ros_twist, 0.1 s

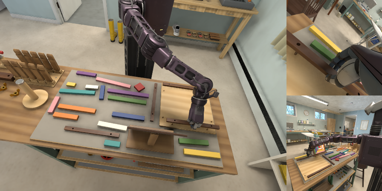R 668 3 69, 0 1 -100, 91 -42 0, 13, tips 13 26 104, 20 51 105, 5 51 105, -9 35 47, -18 35 43. Base. Camera 841 -367 665, -53 26 -81, 32 94 9

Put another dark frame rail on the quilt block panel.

twist: {linear: {x: -0.002, y: -0.010, z: 0.000}, angular: {x: 0.00, y: 0.00, z: 0.00}}
gripper: {position: 0.000}
thumb: {thumb_x: 0.000, thumb_y: 0.000, thumb_z: 0.000}
index: {index_x: 0.000, index_y: 0.000, index_z: 0.000}
middle: {middle_x: 0.000, middle_y: 0.000, middle_z: 0.000}
ring: {ring_x: 0.000, ring_y: 0.000, ring_z: 0.000}
little: {little_x: 0.000, little_y: 0.000, little_z: 0.000}
cmd_vel: {linear: {x: 0.000, y: 0.000}, angular: {z: 0.00}}
